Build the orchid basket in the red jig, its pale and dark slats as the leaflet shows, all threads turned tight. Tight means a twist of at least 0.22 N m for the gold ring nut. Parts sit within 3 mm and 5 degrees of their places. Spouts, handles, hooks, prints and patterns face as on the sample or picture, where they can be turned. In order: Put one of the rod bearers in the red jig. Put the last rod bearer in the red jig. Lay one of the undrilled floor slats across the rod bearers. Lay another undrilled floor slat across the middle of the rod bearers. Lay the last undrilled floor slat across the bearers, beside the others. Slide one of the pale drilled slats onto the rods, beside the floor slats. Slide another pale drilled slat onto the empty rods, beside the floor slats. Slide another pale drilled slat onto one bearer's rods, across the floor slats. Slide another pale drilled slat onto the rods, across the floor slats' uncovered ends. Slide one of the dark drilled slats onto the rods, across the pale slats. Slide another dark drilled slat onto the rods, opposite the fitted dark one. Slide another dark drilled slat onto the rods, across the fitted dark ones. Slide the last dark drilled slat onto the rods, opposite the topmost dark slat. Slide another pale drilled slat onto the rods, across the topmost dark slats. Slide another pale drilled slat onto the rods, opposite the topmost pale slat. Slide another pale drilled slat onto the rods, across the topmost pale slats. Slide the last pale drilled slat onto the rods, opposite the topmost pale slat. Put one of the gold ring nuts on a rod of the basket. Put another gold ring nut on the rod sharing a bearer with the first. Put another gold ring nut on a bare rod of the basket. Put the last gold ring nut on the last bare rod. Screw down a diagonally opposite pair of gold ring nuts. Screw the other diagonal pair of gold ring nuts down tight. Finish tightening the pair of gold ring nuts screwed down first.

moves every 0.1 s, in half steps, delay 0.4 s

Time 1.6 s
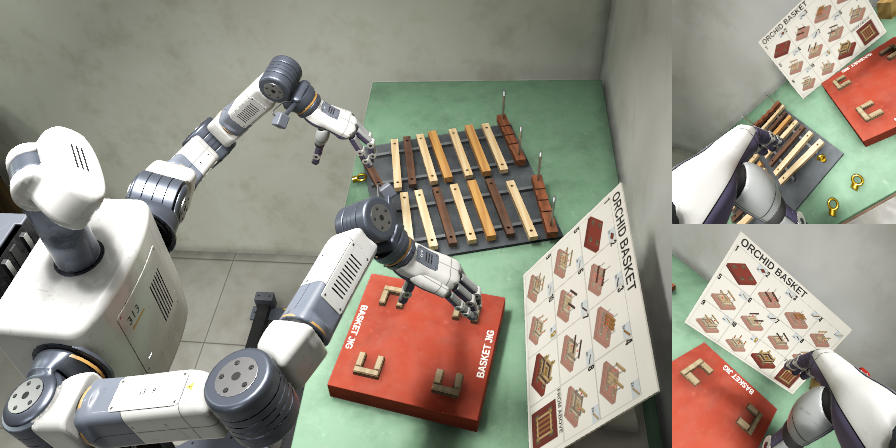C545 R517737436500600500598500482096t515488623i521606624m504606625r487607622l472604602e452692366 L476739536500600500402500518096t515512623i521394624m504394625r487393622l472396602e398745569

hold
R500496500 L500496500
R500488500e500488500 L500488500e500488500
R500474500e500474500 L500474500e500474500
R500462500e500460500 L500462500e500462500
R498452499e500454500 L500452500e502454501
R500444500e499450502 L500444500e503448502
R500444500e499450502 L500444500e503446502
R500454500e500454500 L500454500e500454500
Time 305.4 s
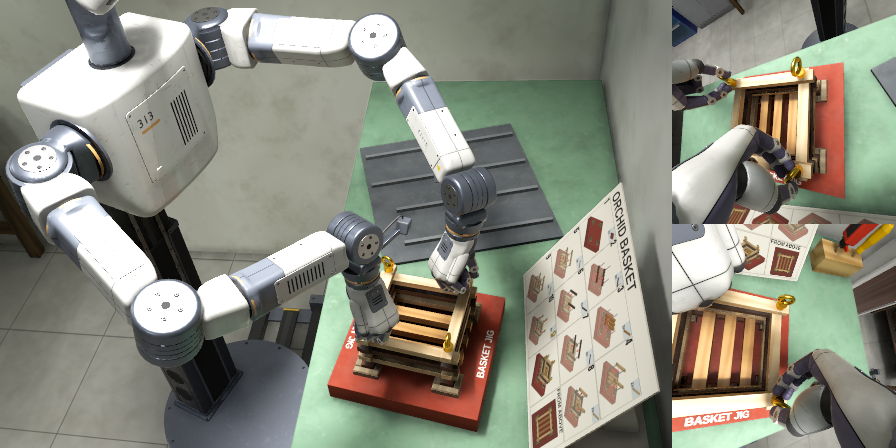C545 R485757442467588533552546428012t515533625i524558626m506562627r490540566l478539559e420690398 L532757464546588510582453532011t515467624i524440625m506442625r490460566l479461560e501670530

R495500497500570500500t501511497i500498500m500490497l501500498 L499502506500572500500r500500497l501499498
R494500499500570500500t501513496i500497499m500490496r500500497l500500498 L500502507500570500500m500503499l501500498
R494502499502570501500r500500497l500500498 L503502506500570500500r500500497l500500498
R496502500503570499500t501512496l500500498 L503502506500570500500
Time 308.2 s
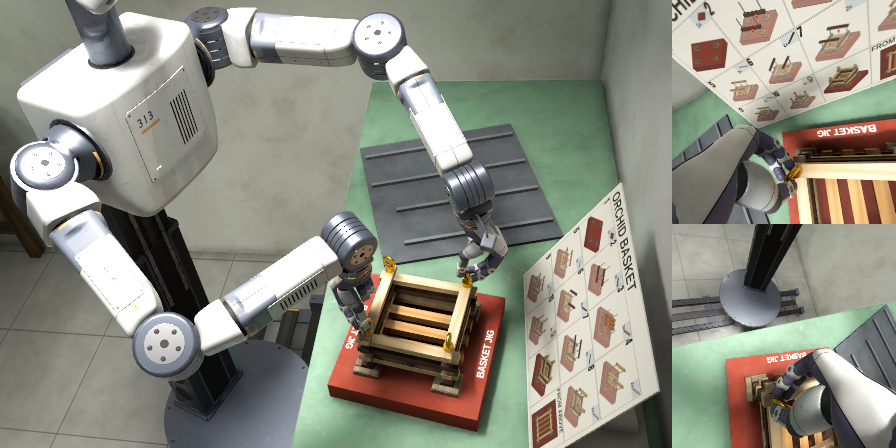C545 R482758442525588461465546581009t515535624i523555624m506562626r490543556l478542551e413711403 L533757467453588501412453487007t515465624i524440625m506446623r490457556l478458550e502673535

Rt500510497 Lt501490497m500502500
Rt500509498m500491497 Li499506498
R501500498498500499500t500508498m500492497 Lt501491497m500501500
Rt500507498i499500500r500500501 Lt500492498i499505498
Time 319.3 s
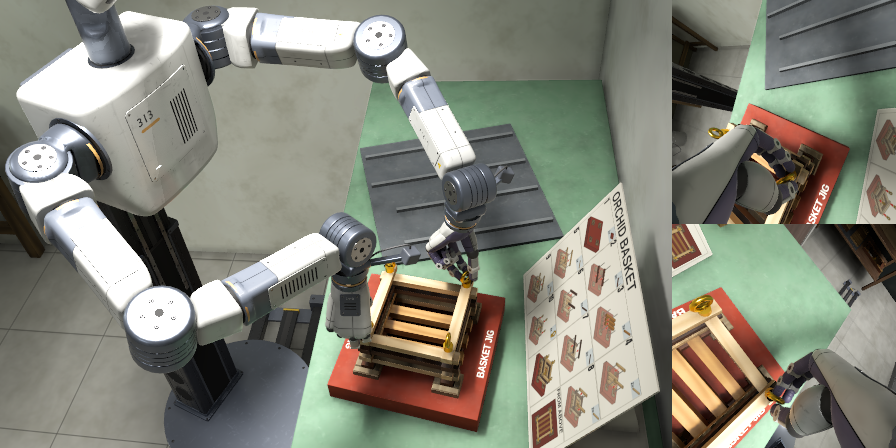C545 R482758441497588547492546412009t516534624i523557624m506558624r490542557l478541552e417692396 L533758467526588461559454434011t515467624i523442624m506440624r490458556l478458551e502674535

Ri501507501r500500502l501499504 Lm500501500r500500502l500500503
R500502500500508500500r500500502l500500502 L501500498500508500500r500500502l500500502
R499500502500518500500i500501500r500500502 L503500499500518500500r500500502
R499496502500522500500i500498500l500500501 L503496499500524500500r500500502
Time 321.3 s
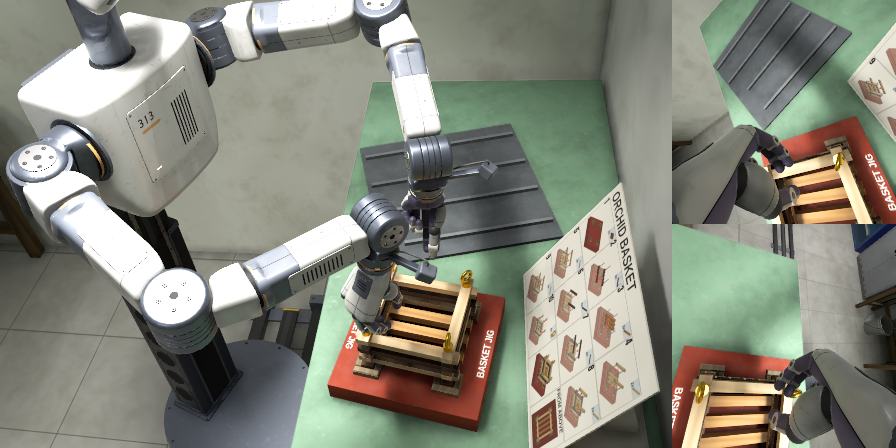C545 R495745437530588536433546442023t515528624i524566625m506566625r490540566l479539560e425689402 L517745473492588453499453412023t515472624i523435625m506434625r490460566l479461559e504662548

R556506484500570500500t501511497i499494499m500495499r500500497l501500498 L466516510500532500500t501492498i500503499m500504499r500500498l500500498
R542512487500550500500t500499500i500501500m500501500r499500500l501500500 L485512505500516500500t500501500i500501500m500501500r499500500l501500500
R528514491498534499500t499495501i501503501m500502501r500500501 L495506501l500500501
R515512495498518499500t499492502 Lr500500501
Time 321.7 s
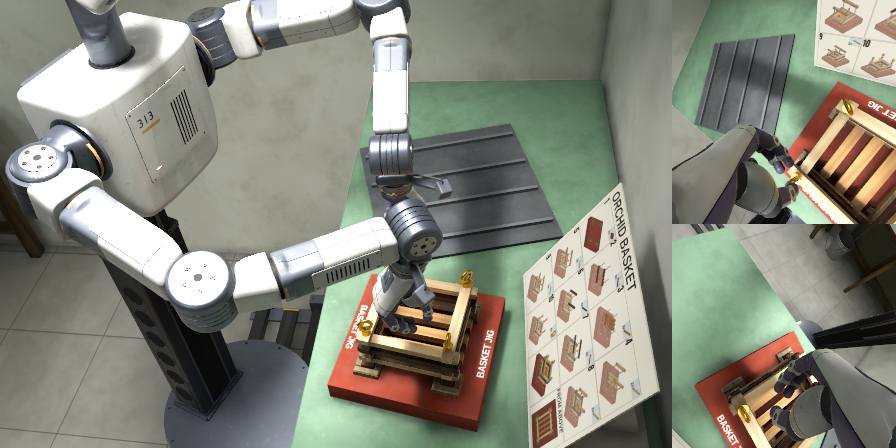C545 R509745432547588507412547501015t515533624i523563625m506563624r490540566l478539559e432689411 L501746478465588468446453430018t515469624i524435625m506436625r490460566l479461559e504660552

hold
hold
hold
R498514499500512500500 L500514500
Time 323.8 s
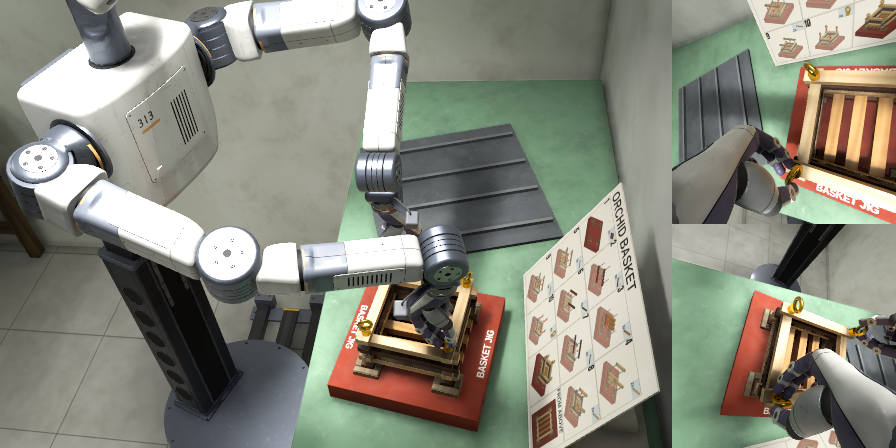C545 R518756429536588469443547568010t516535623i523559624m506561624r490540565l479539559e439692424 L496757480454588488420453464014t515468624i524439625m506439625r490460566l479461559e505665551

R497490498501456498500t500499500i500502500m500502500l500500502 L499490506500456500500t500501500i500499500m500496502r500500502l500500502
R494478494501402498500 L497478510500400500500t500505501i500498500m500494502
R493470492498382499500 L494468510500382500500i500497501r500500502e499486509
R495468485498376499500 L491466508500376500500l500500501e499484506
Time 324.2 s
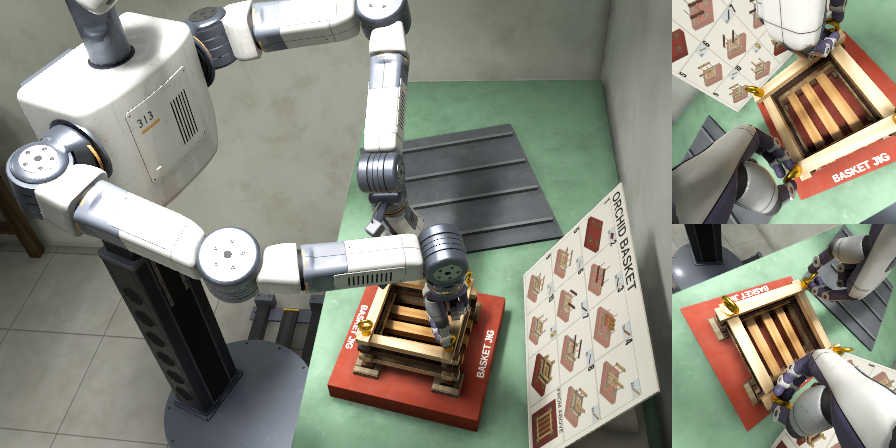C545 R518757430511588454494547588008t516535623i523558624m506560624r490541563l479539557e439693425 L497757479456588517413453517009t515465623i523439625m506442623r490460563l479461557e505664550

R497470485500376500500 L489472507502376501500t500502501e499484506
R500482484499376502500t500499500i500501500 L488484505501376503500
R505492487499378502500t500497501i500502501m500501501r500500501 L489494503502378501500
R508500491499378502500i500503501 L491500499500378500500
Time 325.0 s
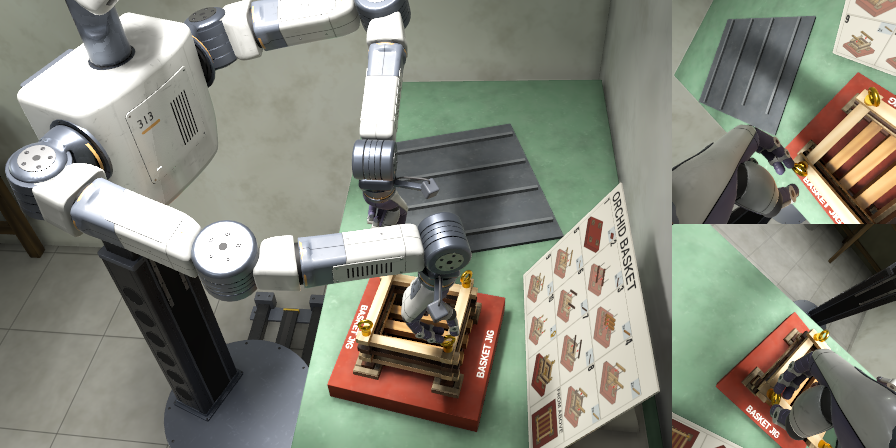C545 R519749428547588503412547509014t516533624i523561625m506562625r490540565l478539559e439688422 L495749480476588459469453417018t515470625i524437626m506437625r490460566l478461559e504661552

R513500501498376499500 L494500490499378502500e500502493
R514500504498376499500 L497500489499378502500e499494497
R513502505500378500500 L499502490500378500500
R510518506500388500500 L502516489500388500500
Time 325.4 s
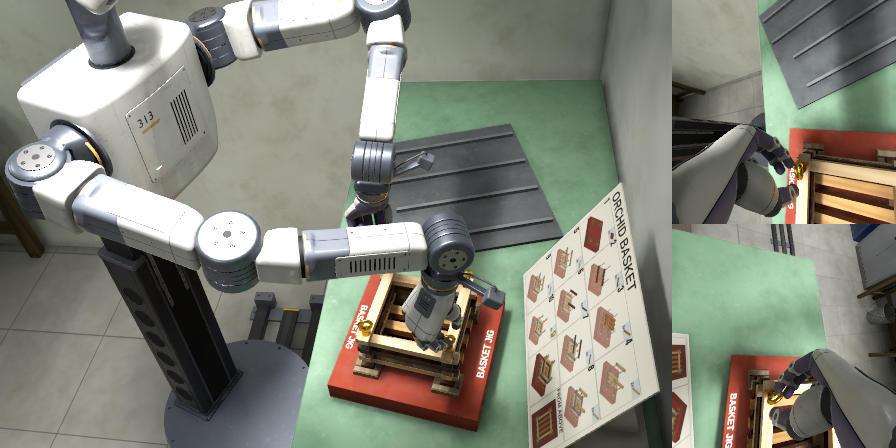C545 R520749428530588537434547441017t515531625i523563625m506563625r490540566l478539559e441685424 L495749478515588455540453421018t515470625i524437626m506437625r490460566l478461559e505662551

R509532505500406500500 L502532492500404500500
R504540505500446500500 L500540496
R502534501498486499500 L500534500500488500500
R498520499498506499500 L499520502
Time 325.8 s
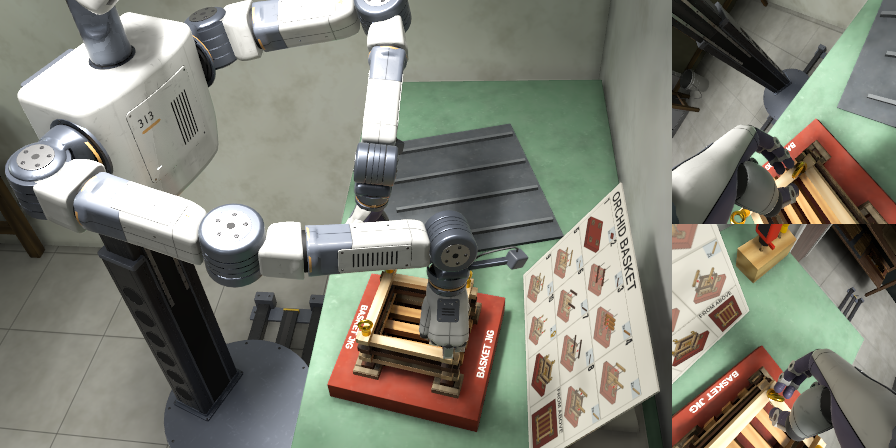C545 R521749429494588547498547412018t515530625i523563625m506563625r490540566l478539559e442684426 L495750477543588480585453475018t515470625i524437626m506437625r490460566l478461559e504662550

hold
hold
R500500500
hold
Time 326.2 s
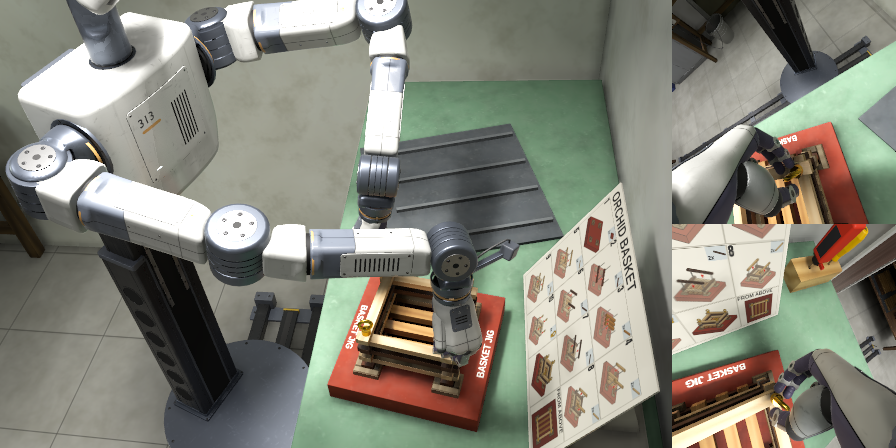C545 R522756429479588542526547415018t515530625i523563625m506563625r490540566l478539559e442687429 L496756477547588494588453502018t515470625i524437626m506437625r490460566l478461559e504665548

hold
R497500498500544500500t500504499i500499500m500499500 L500502504500544500500t500496499i500502499m500501500
R493500496502586501500t501513496i500495498m500495498r500500498l501500499 L499502509500588500500t501492498i500504499m500503499r500500499l501500499
R490500494502614501500t501506499i500498500m500498500r499500500l501500500 L500500512500614500500t500497499i500502500m500501500r500499500l501500500e500502500
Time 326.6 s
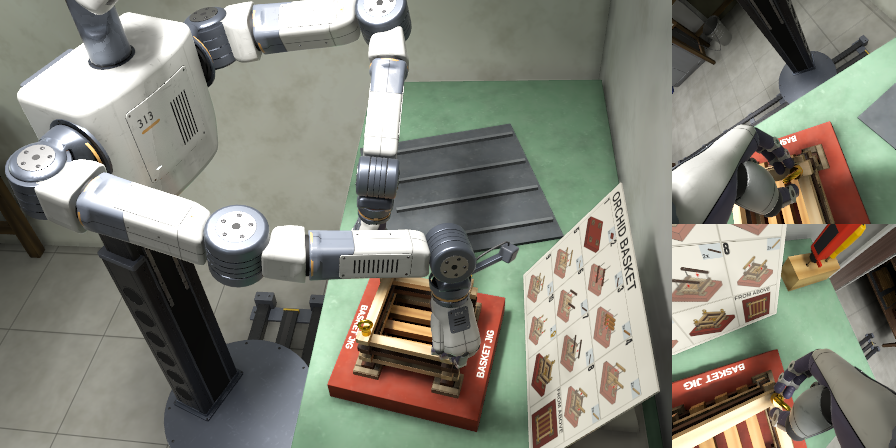C545 R521757429481588543524546415018t515530625i523563625m506563625r490540566l478539559e442687429 L495757477547588493588453501018t515470625i524437626m506437625r490460566l478461559e505665548

R489500496500616500500t502514496i499494499m499494498r500500498l500500499 L501500510500616500500t501494498i500503499m500502499r500500499l500500499
R487500495500616500500t503521492i499491497m499491496r500500497l500500497 L504500509500616500500t501489497i499505499m500504499r500500497l500500497
R488502497500616500500t502519492i499492497 L504502509500616500500t501488496i499506498m499504498
R487502499502616501500t501513495m500492497r500500497 L507500508500616500500m499503499r500500497
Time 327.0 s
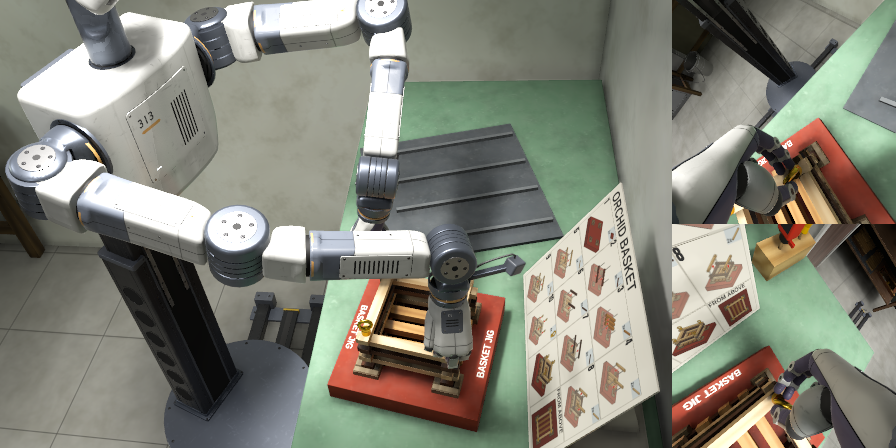C545 R521757429492588546501547412013t515534624i523561625m506562625r490540565l479539559e442687429 L495757477543588481585453477014t515467624i524439625m506438625r490460566l478461559e505666548

R488500505502616501500t500506498i500497499m500498500r500500497l501501498 L508500507500614500500t501490497i499507498m500502499r500500497l501499498e499492497
R489500507500616500500m500503502l501501498 L509502505500616500500l501499498e499490497
R490502510500616500500t501504499i499498500m500503502r500500497l501501498 L510500503500616500500r500500497l501499498e499488502
R490502513500616500500t501502500i499499500m500504502l500500498 L510500503500616500500m500501500r500499497l500500498e500494504
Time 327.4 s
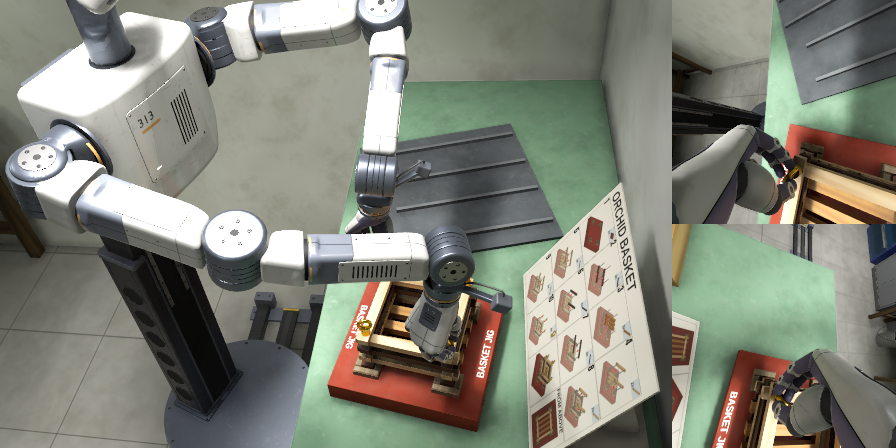C545 R521757428527588539439547437003t516539623i523558624m506557623r490540562l479539556e441688428 L495757478517588456545453424009t515464623i524440625m506442623r490460563l479461557e505666549

R494502515502616501500t501500500i499500500m500505502r500501498 L511500502498616499500i499506498l500500498e500494504
R498500515502616501500t501500500i500501500m501506503l500501499 L512502500498616499500t501491498m500500501r500499498l500500498e500492504
R500502516503616499500t501500500r499501500l500501501e496502491 L511502497498618499500t501493498i499505499m500499501r500499498l500499498e497492501
R503502518501616498500r499501502l500500502 L510502494500616500500t501494499i499504499m500498501
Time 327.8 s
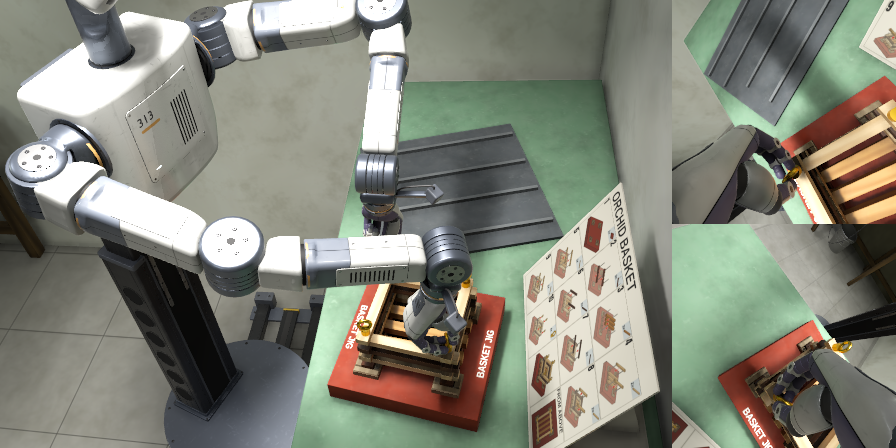C545 R519757427547588504412547506002t515539623i523558624m506553622r490540559l479540553e440690426 L495757479477588458471453416007t515464623i524440625m506443623r490460560l479460554e505664549

R507502516500616500500m500505503r500500503l500499503 L508500493500616500500t500496499i499502499m500497501r499499499
R510504515500616500500t500501500r500500503 L507502492500616500500t500497499i499502499r499499501l500500501
R511502513500602500500t500501500i501501501 L507500492499602502500t500498500i500501500r500500501
R505498507501534498500t501499500m500506503r500500502l500500502 L504496498499534502500t500499500i500501500m500501500
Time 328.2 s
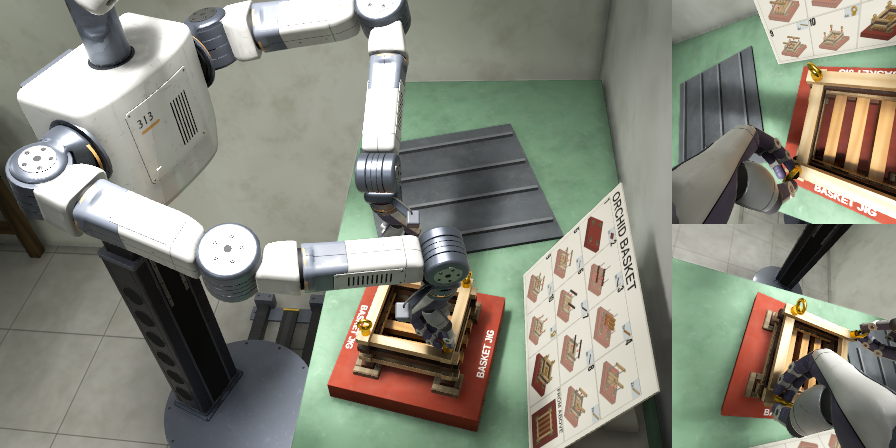C545 R518756428536588470442546566006t515536624i523559624m506555622r490541558l479541553e439691424 L496757480455588486421453461008t516465624i524440625m506443623r490459557l478459551e505663550

R500492500501456498500t501498500i500503501m500508503r500500502l501499503 L501490505498456499500t500501500i500499500m500501499r501500499l500500499e499490502
R497480494501400498500t501497500i500503500m500508503r500500502 L498480511498402499500t500503500i500497500m500499500r500500499e499484506
R495470488498380499500t500497500r500500502l501499503 L497470510500382500500m500498500e498480511
R496466486498376499500m500502500r500500502l500500502 L491468508500376500500r500501501l501500501
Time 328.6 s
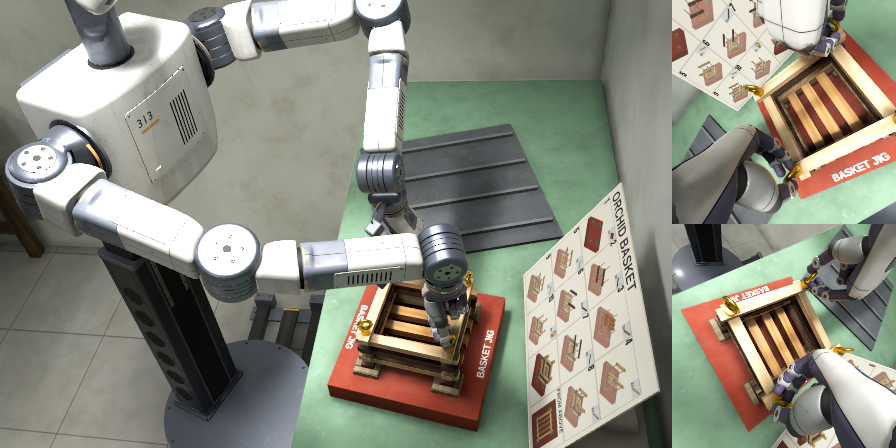C545 R518756430508588454498547588008t514534624i524560625m506555622r490541561l478540556e439691424 L497757479456588519414453521010t516466624i524440625m506441624r490458557l478459552e504663549

R497470485500376500500 L490470506500376500500t499501500m500498501r500500504l501501504
R501482487500376500500r500499501 L489482503500376500500t499501500m500497501r500501504l500501503
R505494487500378500500r500499501 L489494503502378501500r500501507l500501505e500502496
R508500491500376500500 L488500500502376501500l500501504e500500496
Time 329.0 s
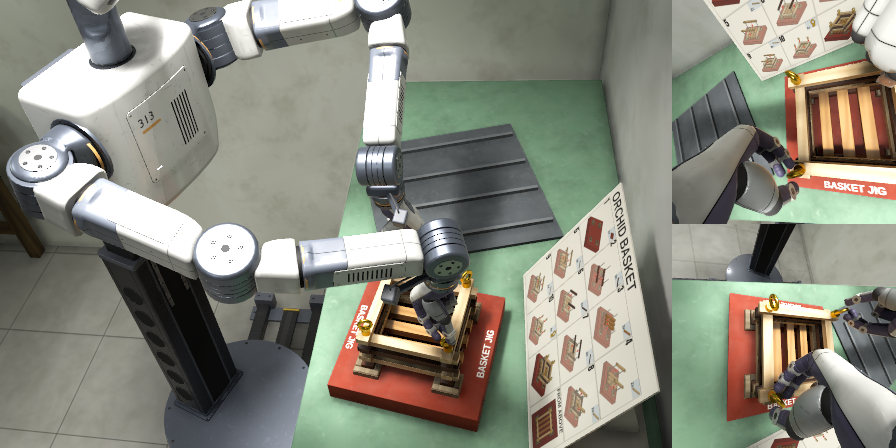C545 R518752429534588467447547571017t515531624i524563625m506563626r490541564l479539559e439689423 L497753480454588489418453467015t516468624i524437625m506440624r490458557l478459551e504661551

R509500492499378502500 L489500496500378500500r500500504l501501504e500500496
R509500492498378499500 L490500494500378500500e500504496
R511500493498376499500 L491500492500376500500l500500502e500502496
R514500496500376500500 L492500491500376500500r500500501l500500501e500504496
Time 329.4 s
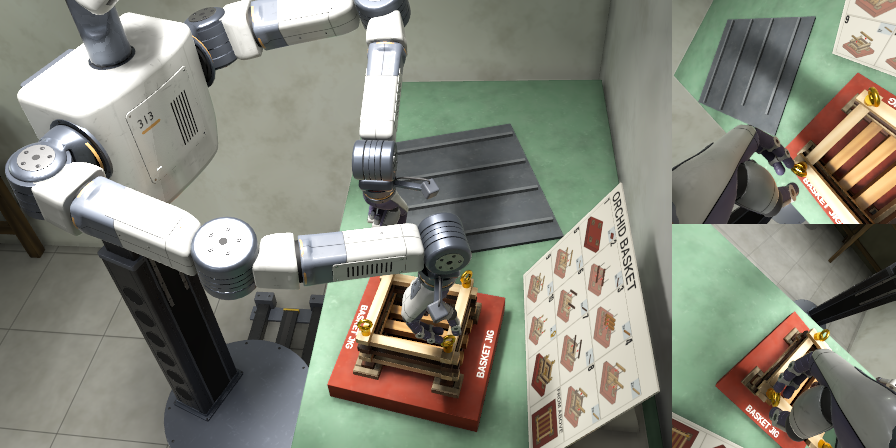C545 R519749428548588503412547509018t515531624i524563625m506564625r490540566l479539560e439686422 L495749480477588459469453417017t515469624i524437625m506437625r491460563l478460556e504660552

R513500501500376500500 L494500490499378502500e500502493
R514500504500376500500 L496500491499376502500e499496497
R513504505498378499500 L499504490500378500500e499492495
R510518506498388499500 L500518488500388500500e499500490
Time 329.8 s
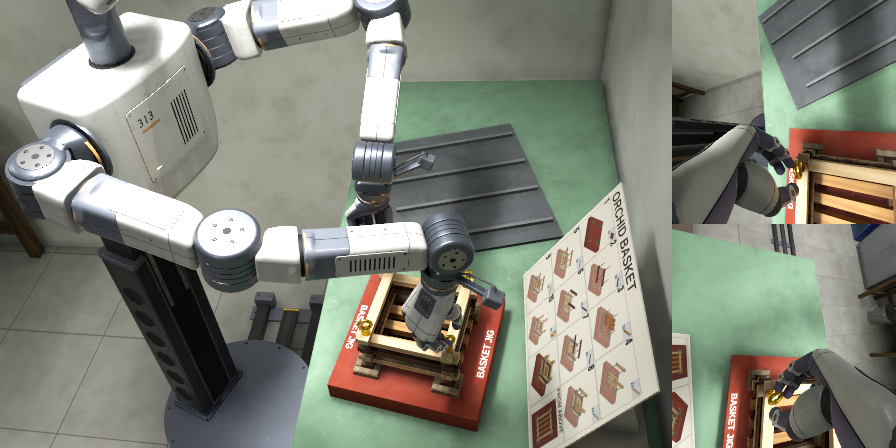C545 R520749427530588537434547441018t515531624i524563625m506564625r490540566l479539560e441684424 L495749478515588455540453421017t515469624i524437625m506437625r491460565l479461559e504660550

R508532507498404499500 L502532489500404500500
R504540505500446500500 L503538495
R502534501500488500500 L500534500499488502500
R498522499 L499520502
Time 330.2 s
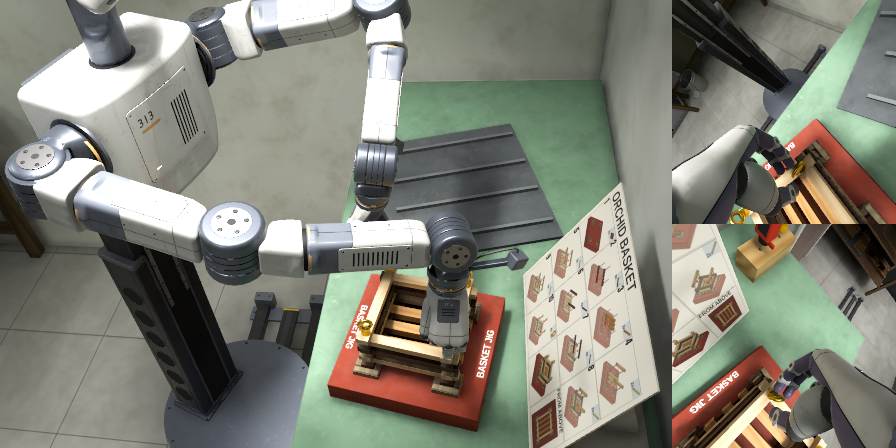C545 R521750429494588547498547412018t515531624i524563625m506564625r490540566l479539560e442683426 L495750477543588480585453475017t515469624i524437625m506437625r491460566l479461560e504660549

L499508502500506500500
hold
hold
L500500500
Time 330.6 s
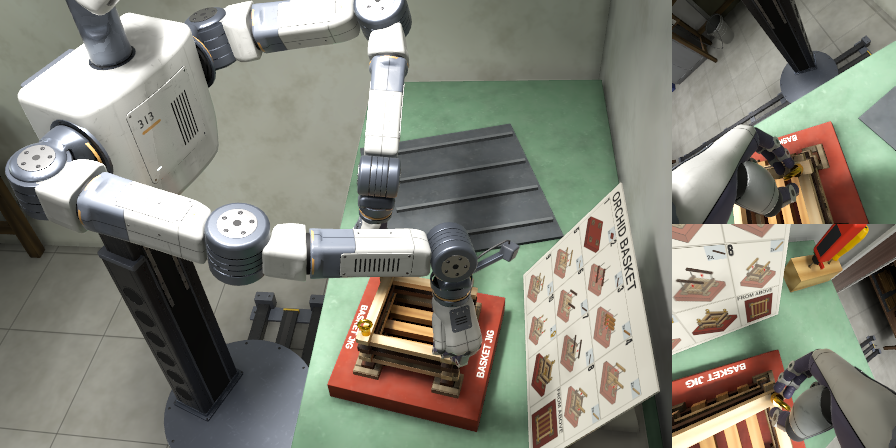C545 R522756429480588543524547415018t515531624i524563625m506564625r490540566l479539560e442686429 L496757477546588493589454501017t515469624i524437625m506437625r491460566l479461560e504662547

R501500498500524500500t500503499i500498499m500499499 L501500503500524500500t500497500i500501500m500501500
R496500495500566500500t501513496i499494498m500494498r500500498l500500498 L499500506500564500500t500493498i499503499m500503499r500500498l500500499
R491500495500600500500t500505499i500498500m500498500r500501500l500500499 L498500511500598500500t501488496i499506498m500505498r500500497l501500497
R487500495500612500500t502515495i499494498m500493498r500500498l500500498 L500500512500612500500t501487496i499507498m500506498
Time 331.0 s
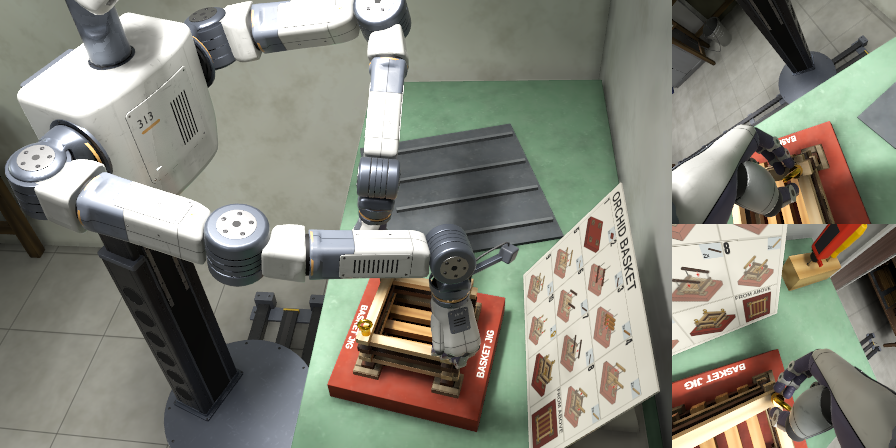C545 R521757429481588543524547415018t515531624i524563625m506564625r490540566l479539560e442687429 L495757477546588493589453500017t515469624i524437625m506437625r491460566l479461560e504663546

R488500493502616501500t503524490i498490496m499490495r500500497l501500497 L503500511500616500500r499500497l501499497e501500503
R487502495502616501500t503522491r500500497 L504500509500616500500r499500497l501500497e500492504
R487500499502616501500t501516494i499492498m500493497r500500497l501501497 L506502510500616500500i499507498m500501500l500500498e500494504
R485500503499616502500t501509497i500494499m501502502r500500497l501501498 L507502508500616500500r500500497l500500498e500496507
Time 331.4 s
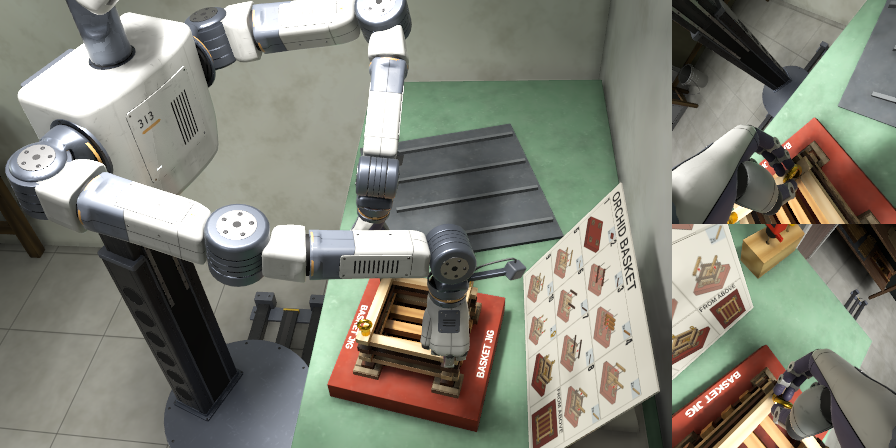C545 R521757429497588547492547412009t515535623i523559624m506560624r490540565l478539559e442687429 L495757477541588477583453469011t515465623i523439625m506440624r491460564l479461558e504664547

R487500506502616501500i500495499l500501498 L509500505500616500500t501492497l500500498e500494500
R489502507502616501500t501507497i499497499m500503501r500500497l500500498 L511500504498616499500t501493498i499505499m500499500r500499497l500499498
R490502510502616501500t501504498i499499499m500503501l500500498 L512500503498616499500t501494498i499504499l500499498
R493502512500616500500t501501500i500501500m500504502r500501497l500501498 L511500502498616499500t502495499m500498501r500499498
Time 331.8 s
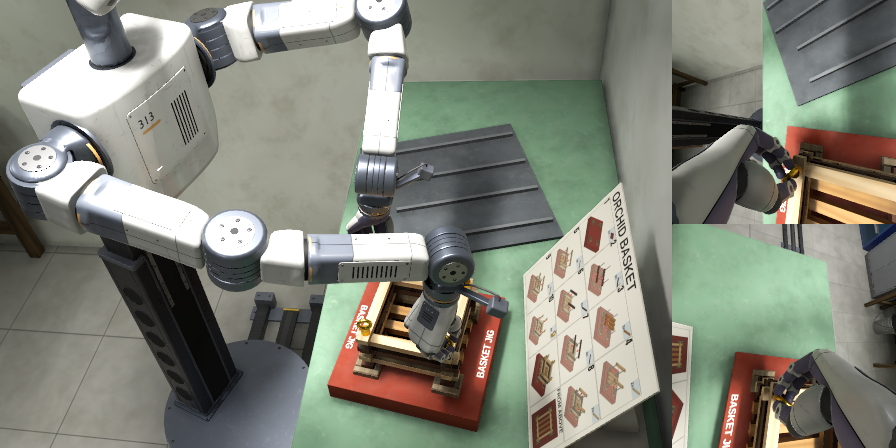C545 R520757428534588533428547449001t515539622i523558624m506553621r490540561l479540555e441688427 L495757479508588454530453417007t515464623i524439625m506444623r490460561l479461555e504664548

R495502516500616500500t501500500m500505502 L510500499500616500500t502496499i500503499r500499499l500499499
R500502516500616500500t501502500i500499500m500504502r499502499 L511500497500616500500t501496499r500498499e499490502
R502502517503616499500i500499500 L510502494500616500500r500499500l500499500e499492495
R506502517501614498500 L509502492498616499500t500496499m500499500r500499501l501500501e499492495
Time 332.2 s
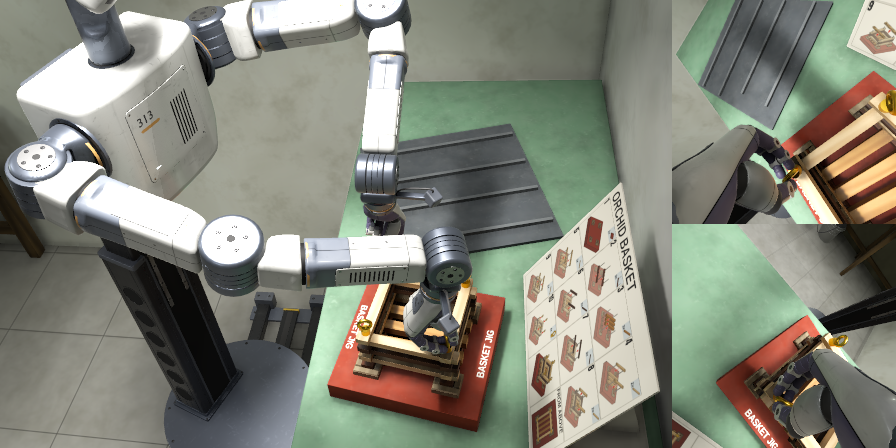C545 R519757428547588500413547515003t515538623i523558624m506554622r490540558l479540553e440689426 L495757479473588461463453420008t515464624i523439625m506443623r490459558l478460552e505663549

R509502517501616498500l500500501 L508500491498616499500i500502500r500500502
R513502514500616500500r500500501 L506500490498614499500l501501502
R510500510t501502500i500500501m500504503 L505498496500570500500t500498500i500501500r500501500l500500501
R502494504501494498500t500499500i500503501m500506503r500499504l500500502 L502494501500494500500t501500500i500500499m500501500r500500499l499500499
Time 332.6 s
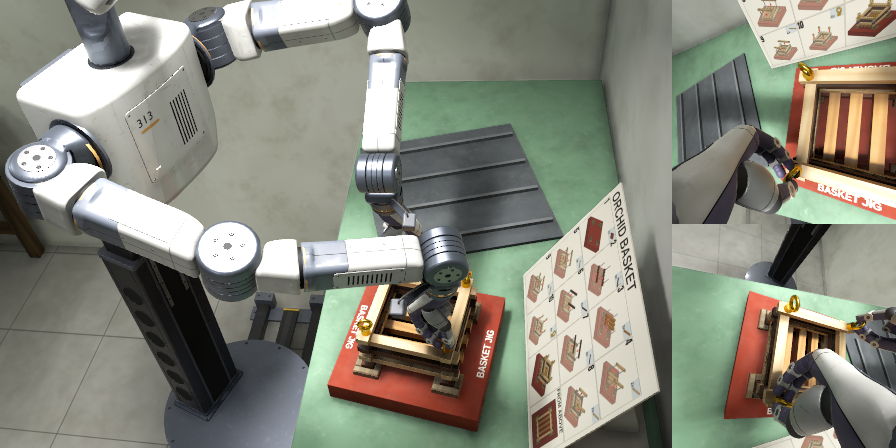C545 R518757428533588467448547572005t515536623i523558624m506555622r490542557l478541552e439690424 L496757480453588491417453469009t516465624i524440625m506442624r490458557l478459552e504662549

R499486497501424498500t500496501i500505501m500508504l501498504 L499486509499424502500t500502500i500498500m500498500
R495474493501386498500t500495501m500508503r500499507l500499503 L497474510499388502500e498482511
R495468488500376500500i501503500 L494468510500378500500t500502500i500499500
R496466486500376500500t500497500r500499504l500500502 L491468508502378501500t500502500i500499500m500498501r500501502l501500501
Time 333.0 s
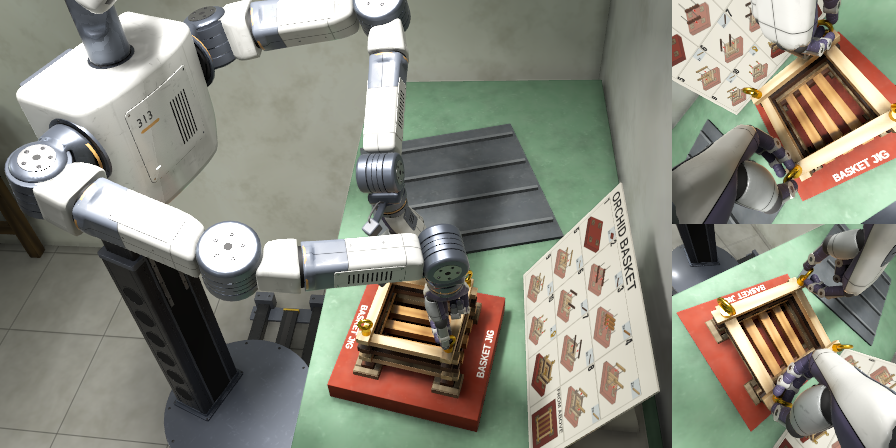C545 R518757430508588454497547588006t515536624i523558625m506555622r490542558l478541553e439691425 L497757479457588518414453520010t516465624i524440625m506441624r490458558l479459553e504661549

R499476486500378500500 L488476505502378501500t499502500m500498501r500501504l502502503
R503488488500376500500 L488488505502376501500l501501505e500498500
R507498488500376500500l501500502 L487498502500376500500t499501500i500499500e499496497
R508500491500376500500 L489500498500376500500m500499500r500500502l500500502
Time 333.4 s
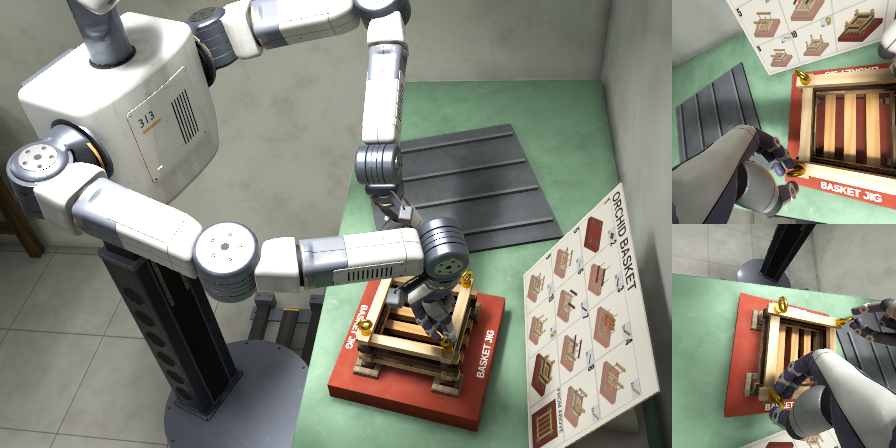C545 R518752429537588471440547565017t515531625i524563625m506563626r490541565l478540556e439689422 L497752480455588484422453459014t516467624i524438625m506439624r490458558l478459552e504659550

R509500492500376500500 L489500496500376500500r500500502l500500502
R511500493498376499500l500499501 L490500494502376501500
R512500495498376499500 L491502492500376500500r500500502l500500502e500500493
R514500499500376500500 L494502490500378500500r500500502e499496490
